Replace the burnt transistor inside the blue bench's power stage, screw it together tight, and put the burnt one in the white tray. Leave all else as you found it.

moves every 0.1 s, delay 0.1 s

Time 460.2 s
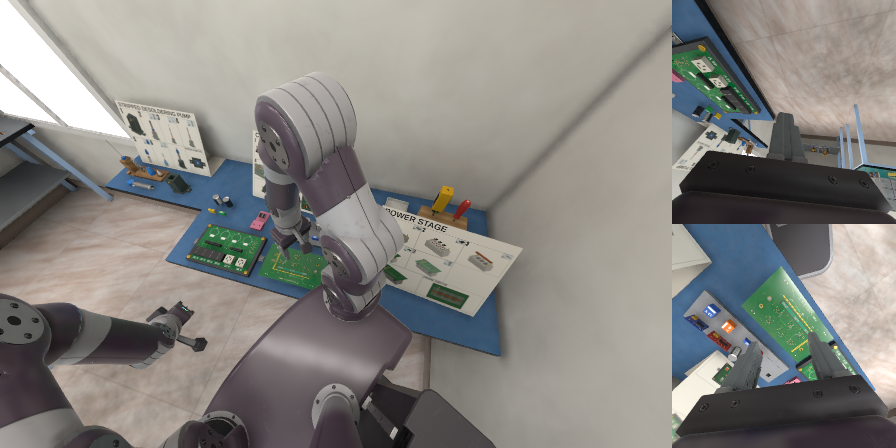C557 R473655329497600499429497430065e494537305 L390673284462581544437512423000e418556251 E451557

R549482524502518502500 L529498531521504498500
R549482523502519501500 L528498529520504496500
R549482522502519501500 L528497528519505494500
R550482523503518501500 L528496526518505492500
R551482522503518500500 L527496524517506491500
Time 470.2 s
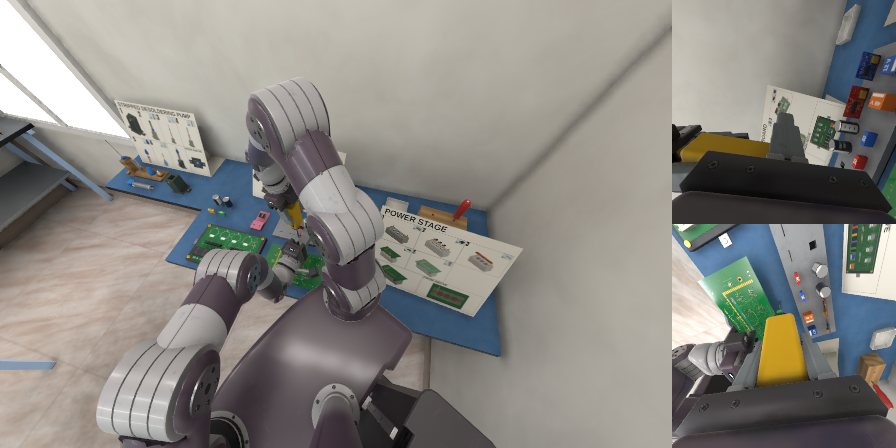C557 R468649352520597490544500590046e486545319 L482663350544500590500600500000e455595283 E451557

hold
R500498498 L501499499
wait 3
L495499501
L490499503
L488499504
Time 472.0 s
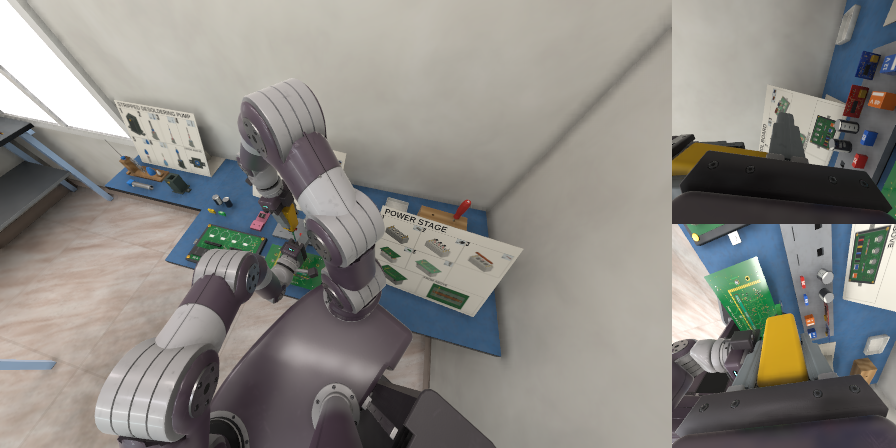C557 R464649348521597493533499594046e485544316 L483662349545500589500600500000e454595283 E451557

R475494480500482501500 L491499475500505500500
R474494479500482500500 L476499471501505500500
R474494479500482500500 L465499468501505500500
R475494480500482501500 L459499465500504500500
R479496482500484501500 L458498464500503500500
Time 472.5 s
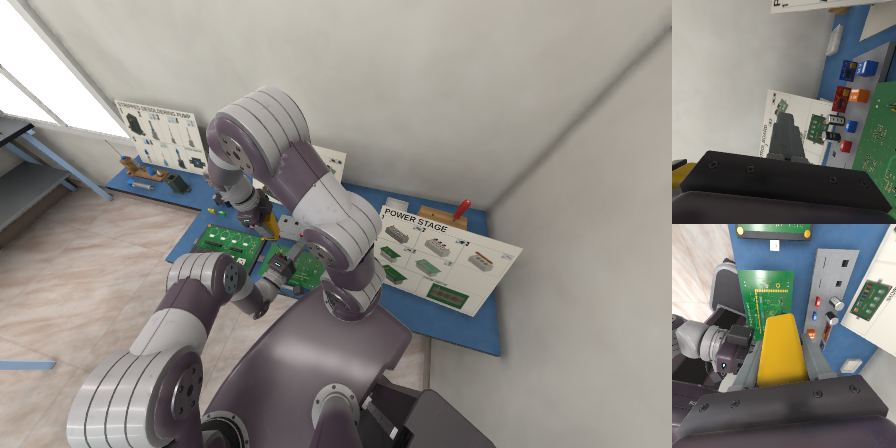C557 R451646338522597501501499600046e480543310 L474662335552500585500600500000e446594281 E451557

R483499485500487500500 L458499463501503500500
R489508490500492500500 L458499464
R494515494 L458499465
R498511497500499501500 L464499470
Re495499503 L472498476500500500500
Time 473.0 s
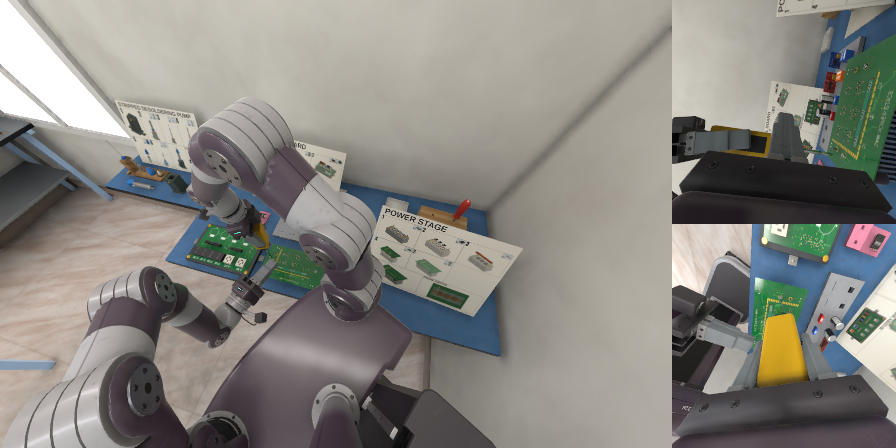C557 R444650333522598504485499599046e475545307 L452662316555500584500600500000e421593272 E451557

L485499486
hold
L500500499
L500499500
hold
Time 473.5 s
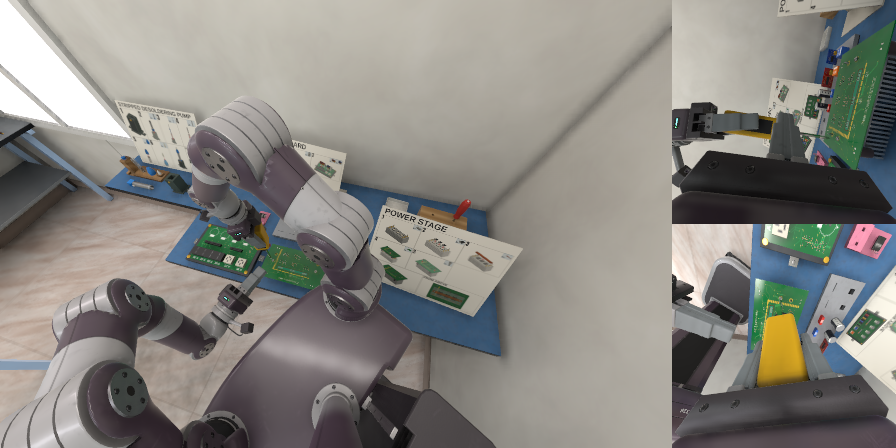C557 R444650333521598504485499599046e475545307 L447662312555500584500600500000e412593267 E451557

hold
hold
R502504499
R503509500500500499500
R502509500
R501507500
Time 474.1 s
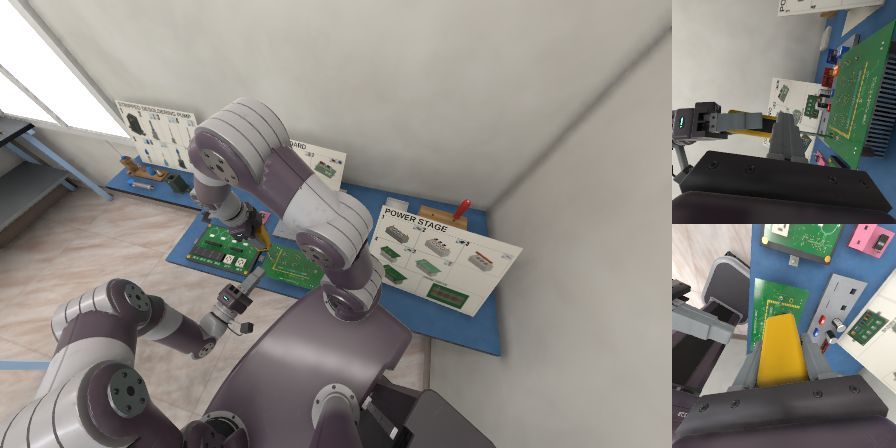C557 R445653333522598504485499599046e473546308 L447662312555500584500600500000e412593267 E451557

R501506499
R501506499
R501506499
hold
hold
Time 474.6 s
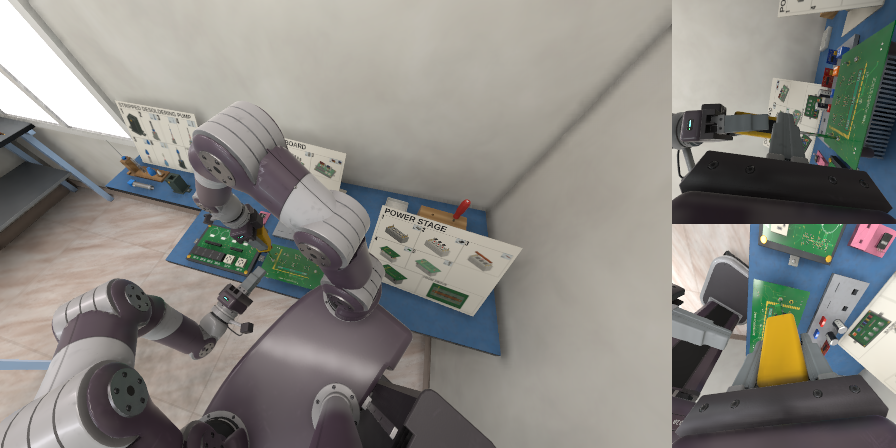C557 R444655334522597505485499599046e472547310 L446662312555500584500600500000e411593267 E451557

hold
hold
hold
hold
R502506500
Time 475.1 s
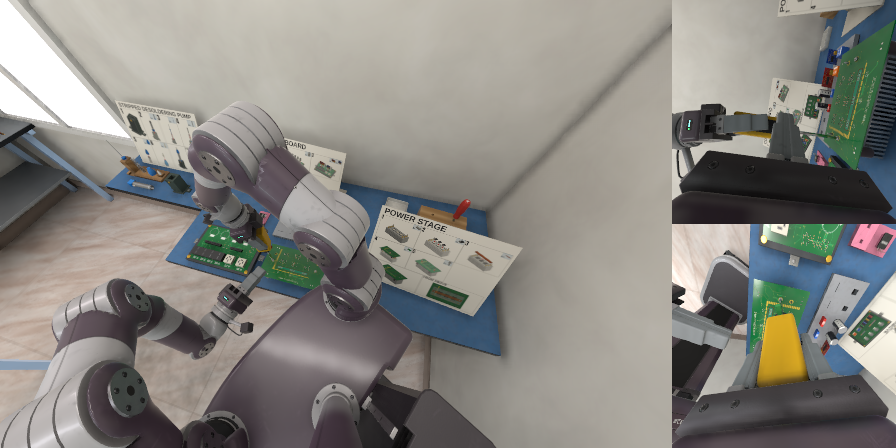C557 R444655334522597504485499599046e472547310 L446662312555500584500600500000e411593267 E451557

hold
R502506500
hold
R501506500
hold
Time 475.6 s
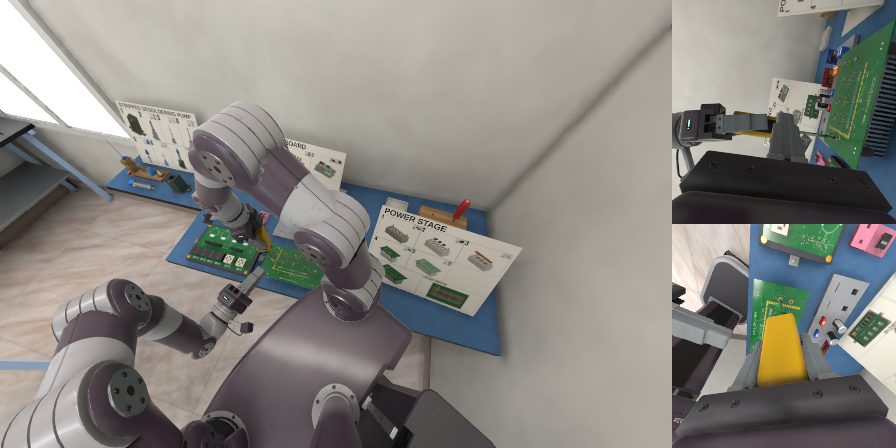C557 R444654334522597504485499599046e472547310 L446662312555500584500600500000e411593267 E451557

R502506499
R502506499
hold
hold
hold
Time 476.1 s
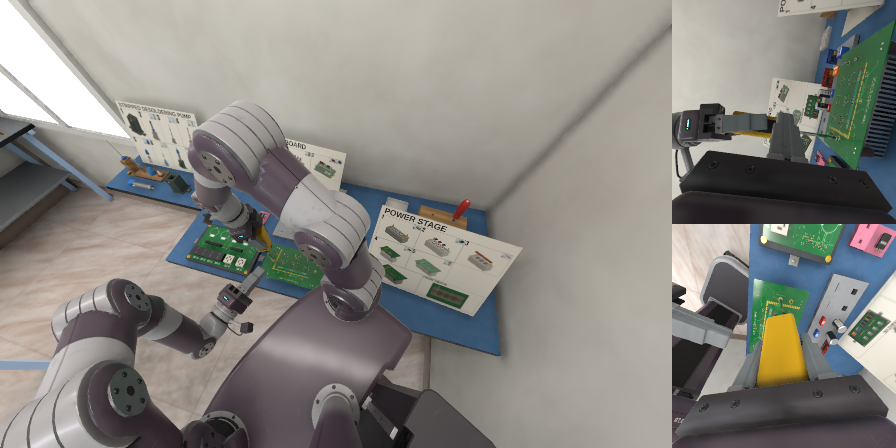C557 R444654334522597505485499599046e472547309 L446662312555500584500600500000e411593267 E451557

hold
hold
hold
hold
hold
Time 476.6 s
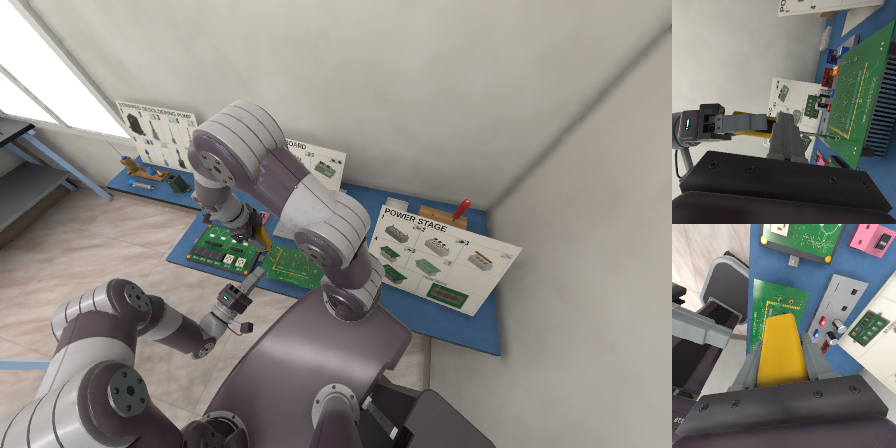C557 R444654334522597505485499599046e472547309 L446662312555500584500600500000e412593267 E451557

hold
hold
hold
hold
R502495500
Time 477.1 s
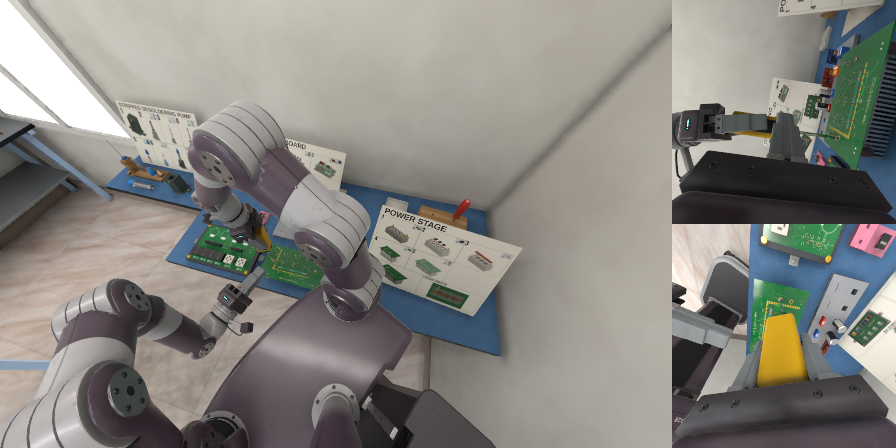C557 R444654334522597505485499599046e472547309 L446662312555500584500600500000e411593267 E451557

R503483500
R505475498500502500500
R511475495500504500500
R524483491500506500500
R535491489500509500500
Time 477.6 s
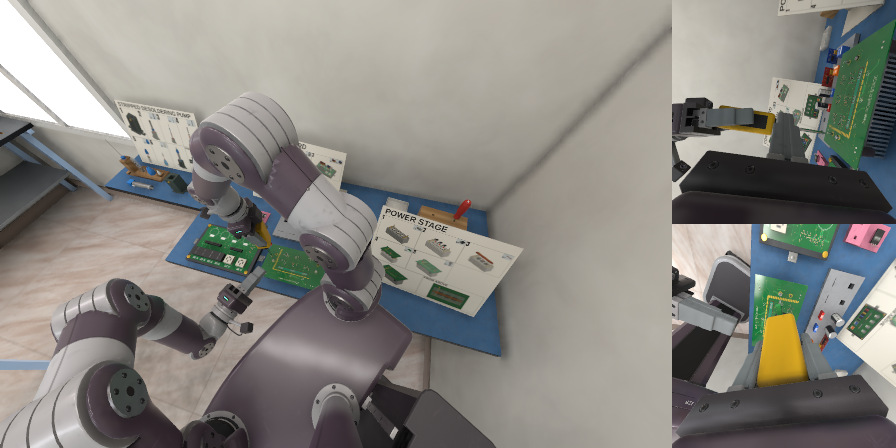C557 R447647333522598504488499599046e478543306 L447661312555500584500600500000e412593267 E451557

R544496487500511500500
R549498485500512500500
R552498484500512499500
R550498484500512499500
R543500486500510499500
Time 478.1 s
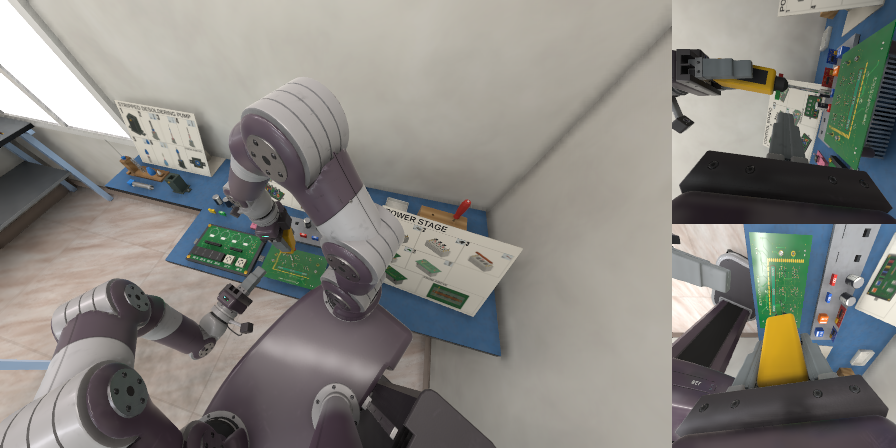C557 R469645327521598499507499600046e494536300 L447662312555500584500600500000e412593267 E451557

R534504488500508499500
R522510492500505499500
R512515496500503499500e492501510 Le500500499
R505511498
R501503499
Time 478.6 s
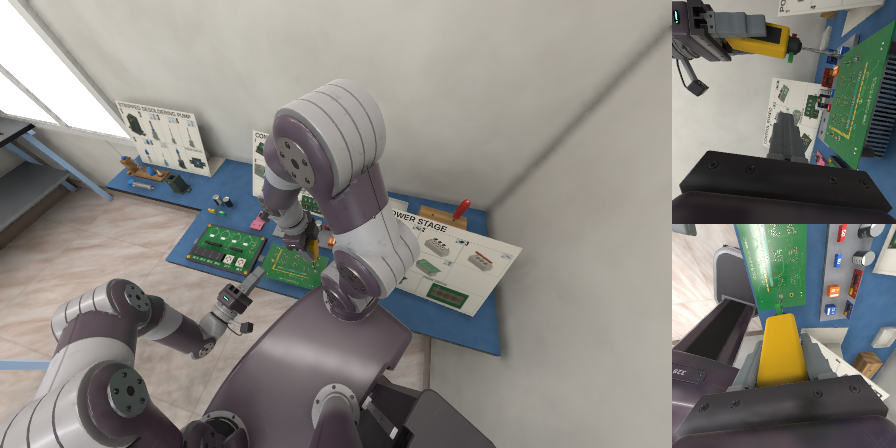C557 R484649322522597496519499598046e499536298 L446662312555500584500600500000e411594267 E451557

hold
hold
hold
hold
hold
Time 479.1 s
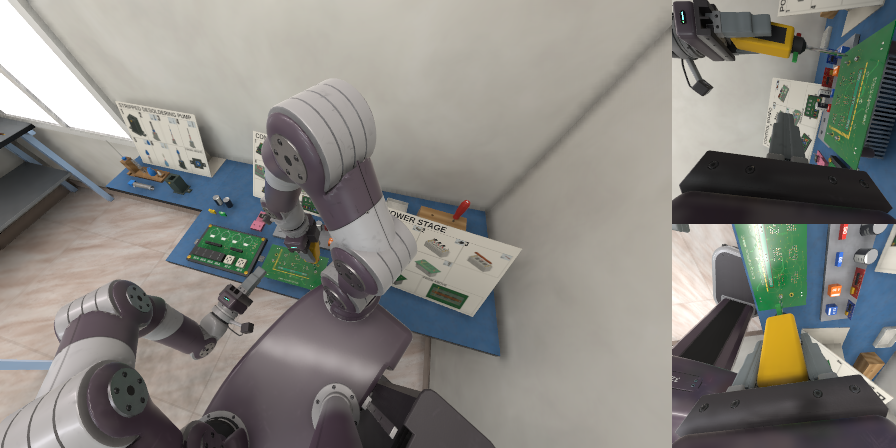C557 R485651322522597496519499598046e498536299 L446662312555500584500600500000e412594267 E451557

hold
hold
R501499499
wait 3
R501505500
R502510500
R502511500
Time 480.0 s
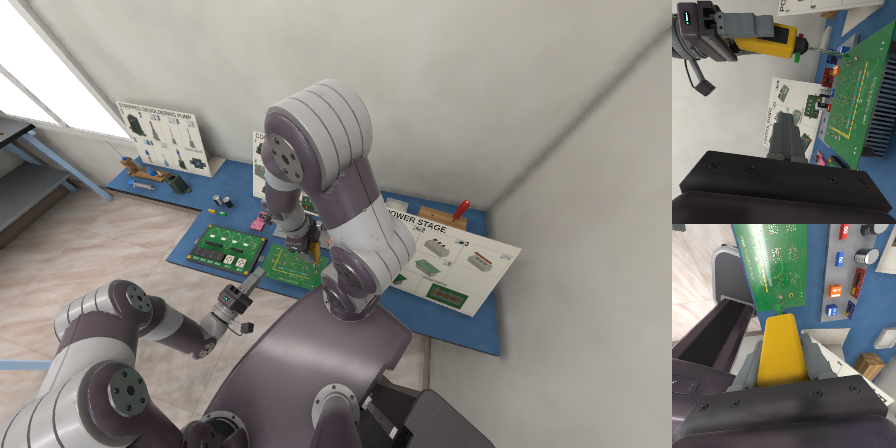C557 R485653322522597496519499598046e498537300 L446662312555500584500600500000e412594267 E451557

R501508499500500501500
R500507499
R500509499
hold
R501509499
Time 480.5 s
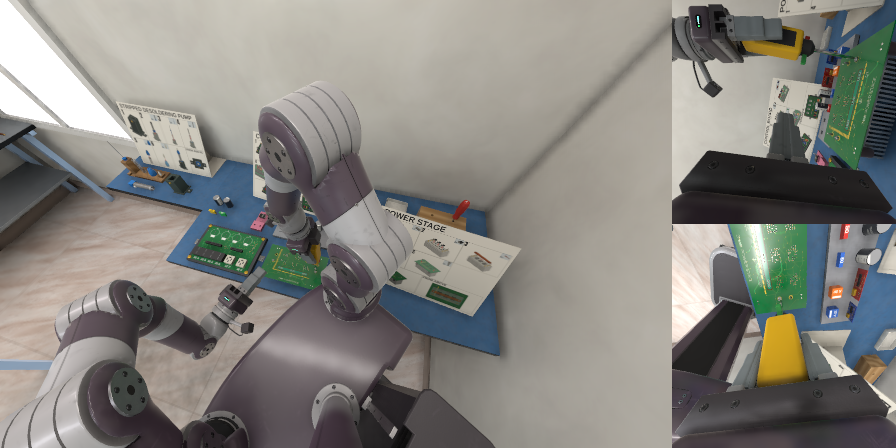C557 R485656324522598498520498598046e495538303 L446663313555500584500600500000e412594268 E451557

hold
hold
hold
R502507501
R501506501
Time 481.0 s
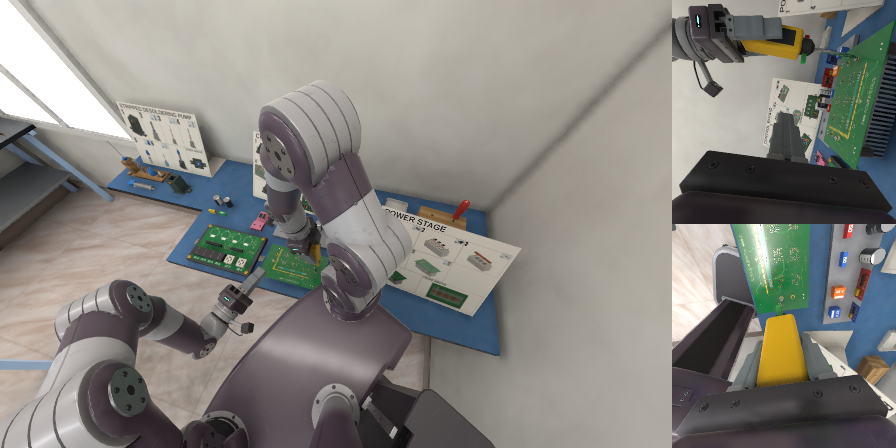C557 R485656323522598496520499598046e495538304 L446663312555500584500600500000e412594268 E451557

hold
R504505498
hold
hold
R501505499
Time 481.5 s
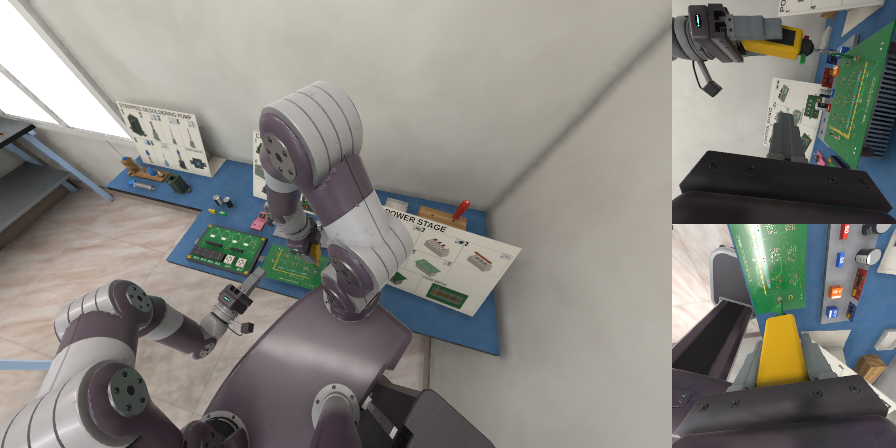C557 R485655323521598498520498598046e495538303 L446662312555500584500600500000e412594267 E451557

hold
hold
hold
hold
hold
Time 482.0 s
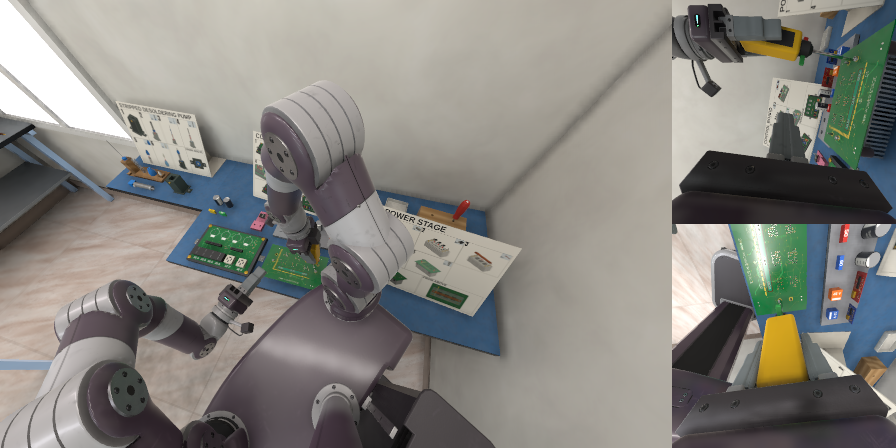C557 R484655323520598497519499598046e496538302 L446662312555500584500600500000e412594267 E451557

hold
hold
hold
hold
hold
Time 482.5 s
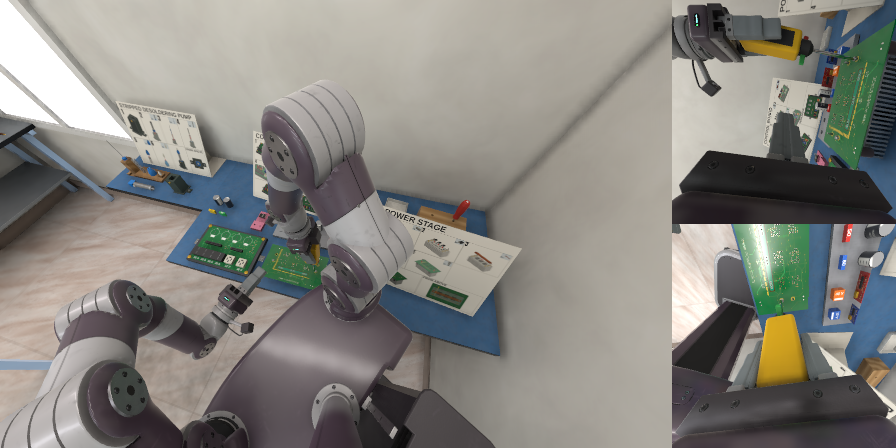C557 R485655323521598495520501598046e496538303 L446662312555500584500600500000e412594267 E451557

hold
hold
hold
hold
hold
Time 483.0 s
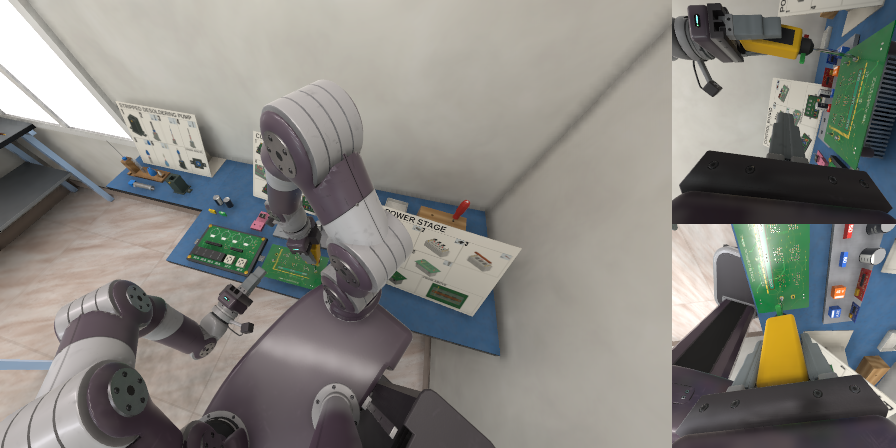C557 R485655323522597496520500598046e496538303 L446662312555500584500600500000e412594267 E451557

hold
hold
hold
hold
hold
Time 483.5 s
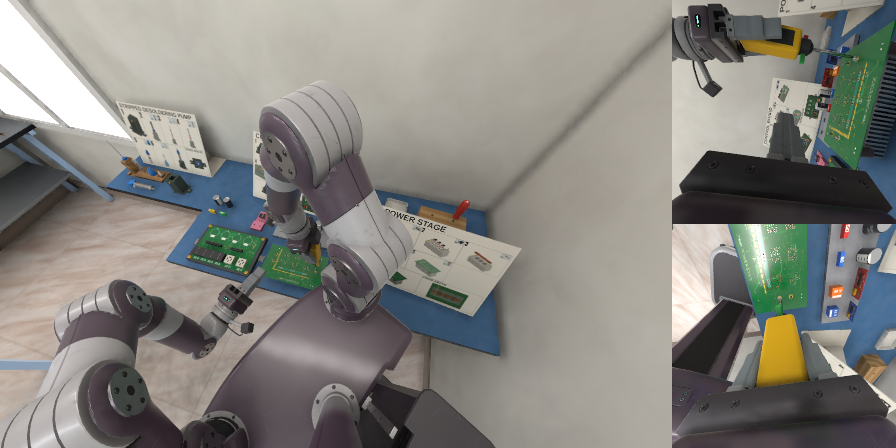C557 R485655323522598497520498598046e495538303 L446662312555500584500600500000e412594267 E451557

hold
hold
hold
hold
hold
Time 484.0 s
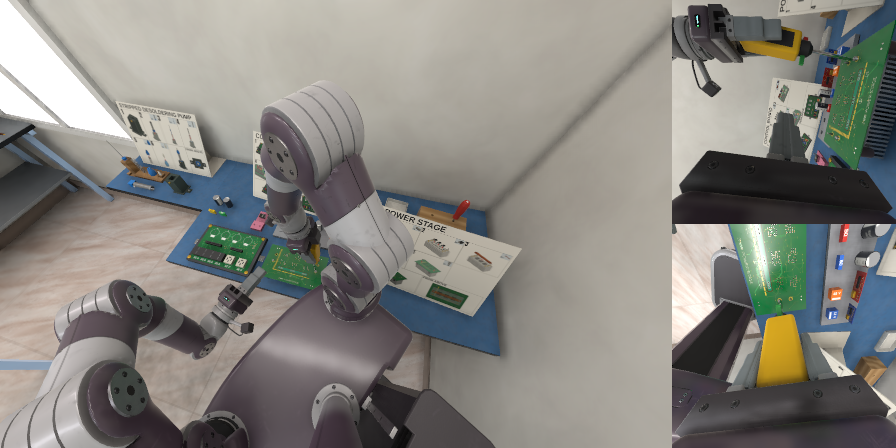C557 R484655323520598497519499598046e496538302 L446662312555500584500600500000e412594267 E451557

hold
hold
hold
hold
hold
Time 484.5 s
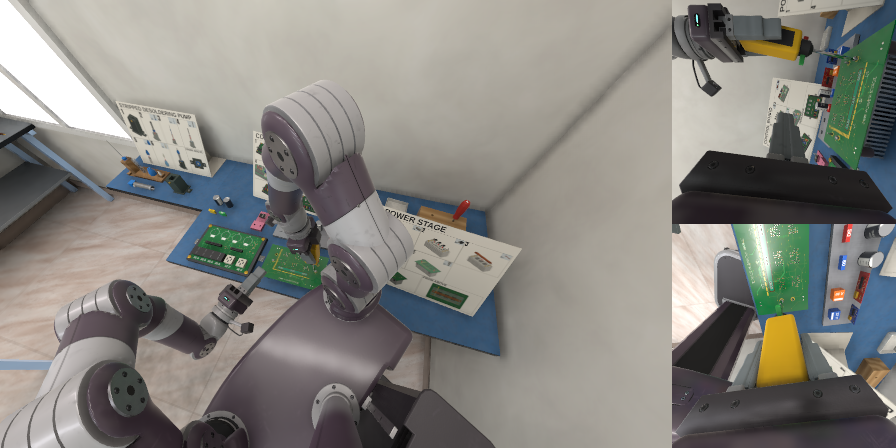C557 R485655323520598495520501598046e496538303 L447662312555500584500600500000e412594267 E451557

hold
hold
hold
hold
hold
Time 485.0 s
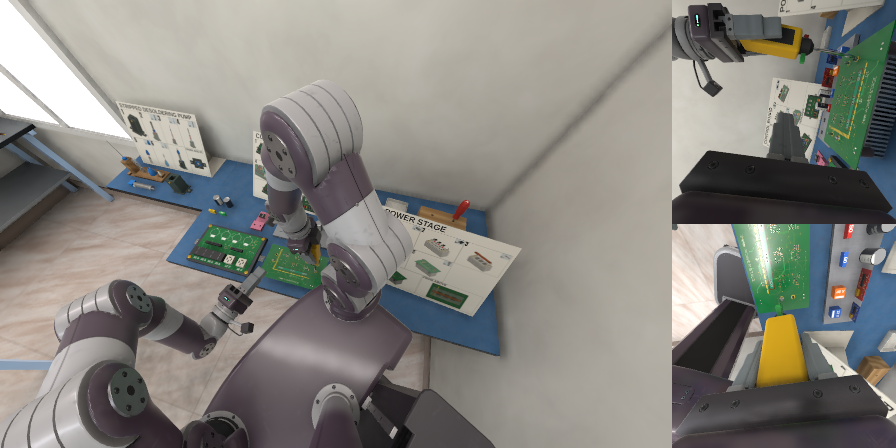C557 R485655323522597496520500598046e496538303 L446662312555500584500600500000e412594267 E451557

hold
hold
hold
hold
hold
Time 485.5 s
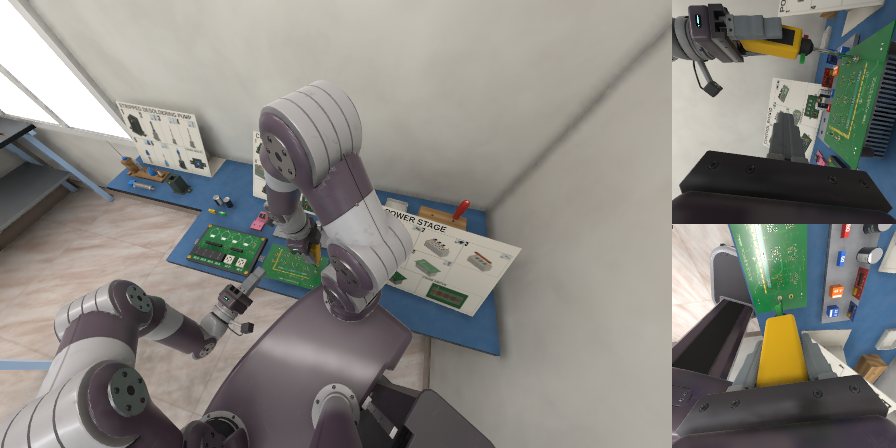C557 R485655323522598497520498598046e495538303 L446662312555500584500600500000e412594267 E451557

hold
hold
hold
hold
hold
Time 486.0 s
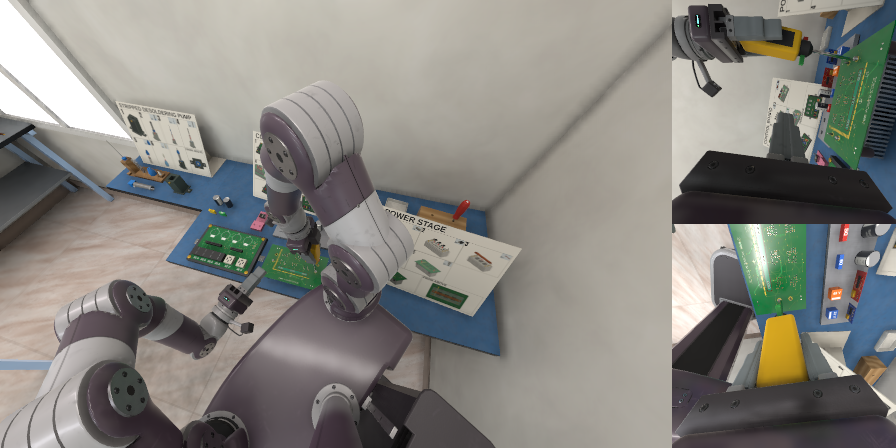C557 R484655323520598497519499598046e496538302 L446662312555500584500600500000e412594267 E451557

hold
hold
hold
hold
R503502500
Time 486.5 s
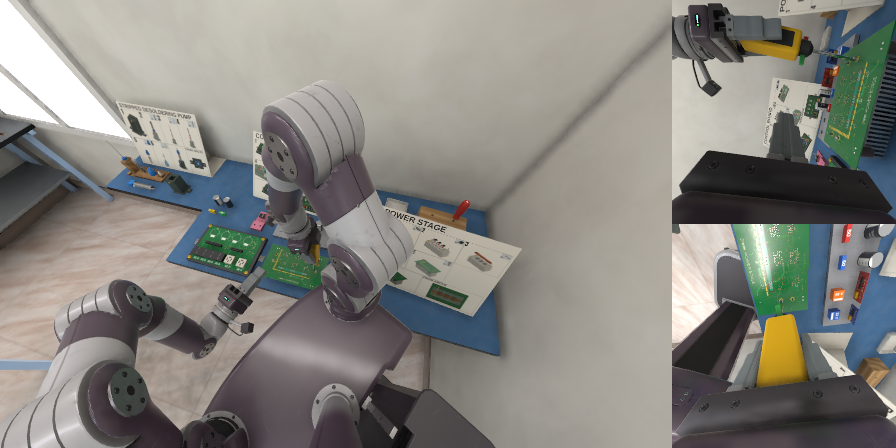C557 R485655323520598495520501598046e496538303 L447662312555500584500600500000e412594267 E451557

R501499502
R499495500
R499491498
R499488497
R500489497
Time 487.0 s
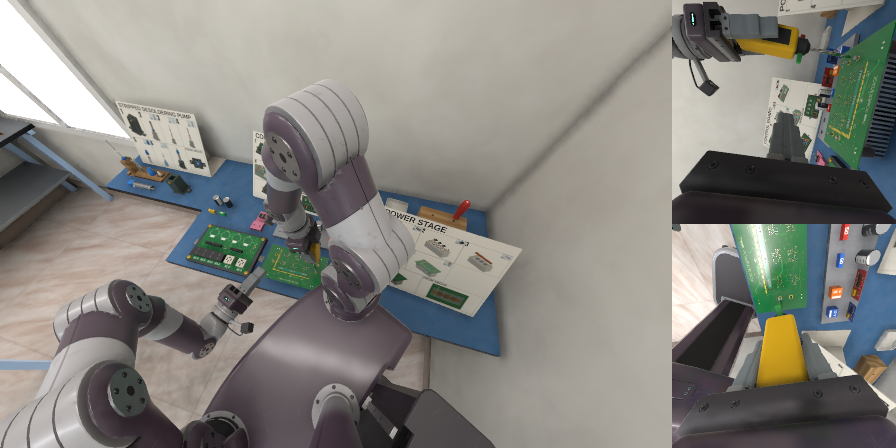C557 R485653322521598496519499598046e497537301 L447662312555500584500600500000e412594266 E451557

R500493498
hold
hold
hold
hold
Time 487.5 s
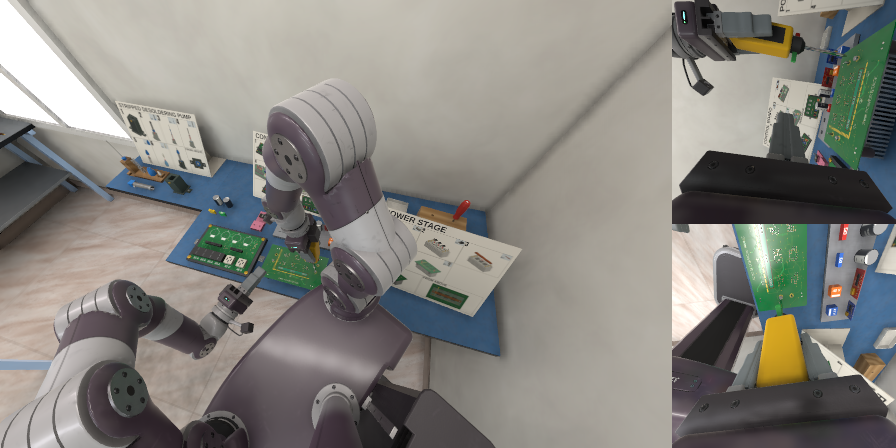C557 R485651322521598496520500598046e499536299 L446662312555500584500600500000e412594267 E451557

hold
R501498499
hold
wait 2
R503490504500502500500 L509497514500499500500
R506482511500505500500 L518494529500498500500
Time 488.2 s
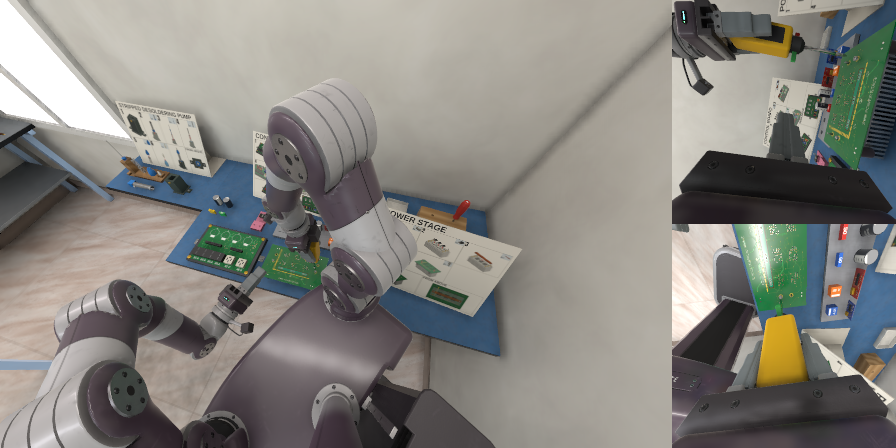C557 R485651322522598496520500598046e499536299 L447662313555500584500600500000e412594267 E451557

R508482519500509500500 L525492540500497500500
R507486525500513500500 L527491544500495500500
R502490527500514500500 L528491546500494500500
R497494525501513499500 L527490546500494500500
R490497520501508499500 L526491543500494500500
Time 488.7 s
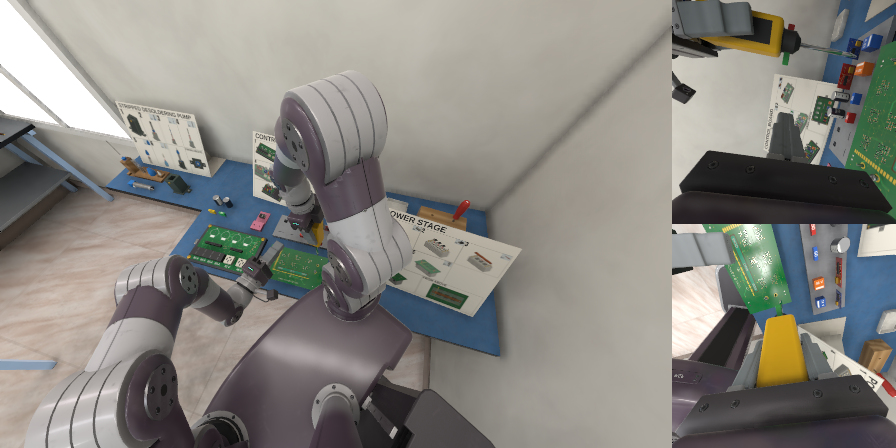C557 R487644334520598491538501592046e501535301 L459659335549500587500600500000e430591277 E451557

R485498515501504500500 L525492538500494500500
R489498507 L524494525
L522495511500499500500
L514496502
L506498499
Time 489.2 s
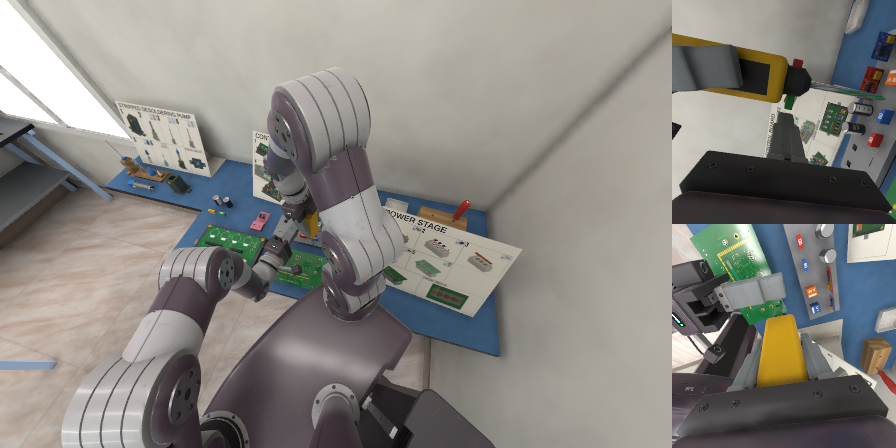C557 R483643339520598491544500590046e498536306 L471656349544500590500600500000e446589281 E451557

hold
hold
hold
hold
hold
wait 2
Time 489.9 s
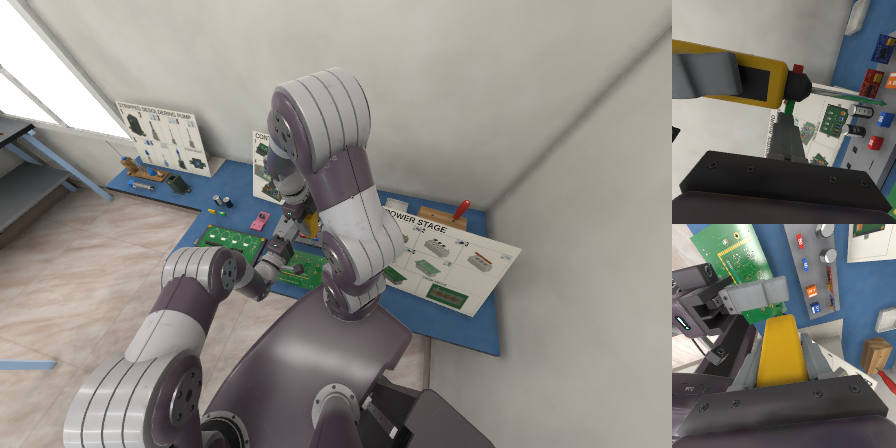C557 R483643339520598491544500590046e498536306 L472656349543500590500600500000e447589281 E451557

R499498498
hold
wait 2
L504499496
L508499495
L510499494
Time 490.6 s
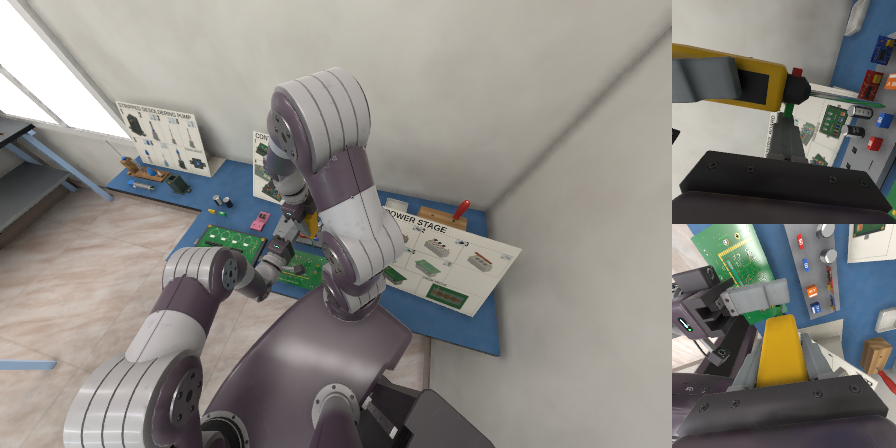C557 R483643339520598491544500590046e498536306 L473656349544500590500600500000e447589281 E451557

L509499494
hold
L502499498
hold
hold
R513495508500496500500 L489499503500500500522
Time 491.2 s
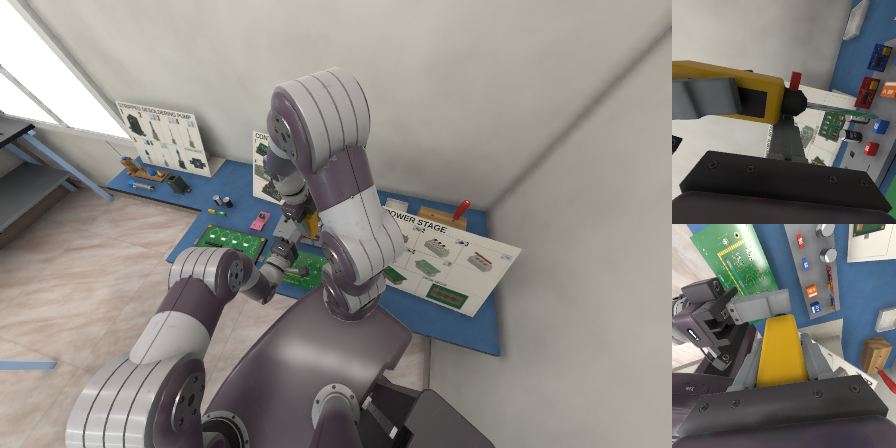C557 R483643339520598491544499590046e498536306 L475656347543500590500600500000e450589281 E451557

R527493519500491501500 L478500506
R537491526500487500500 L472503501500499500500
R541490528501483499500 L471506492
R542489528501481499500 L471511478
R542489528501481500500 L471515467501501500500
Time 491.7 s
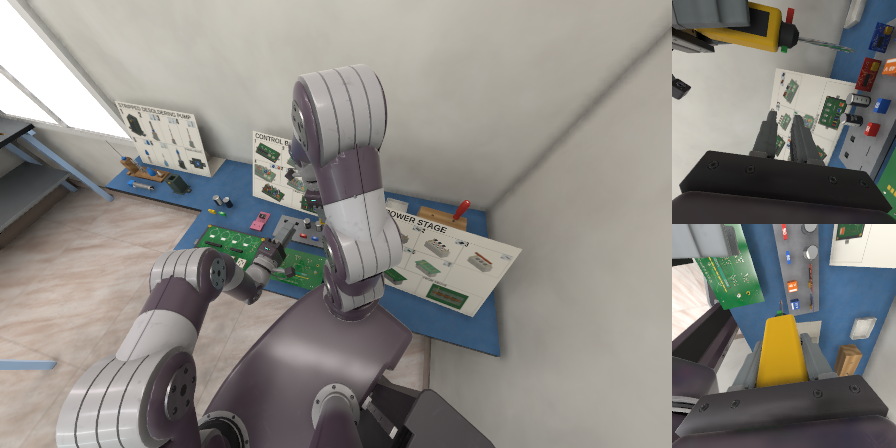C557 R498640351521598495524500597046e502536307 L463658347543500590500600500022e441590281 E451557

R543490528500481499500 L472519459500502500500
R544490528501481499500 L475521457500503500500
R545490527501481499500 L481523456500504500500
R546491525501481499500 L486526455501505500500
R547491522501481499500 L492530455501506500500
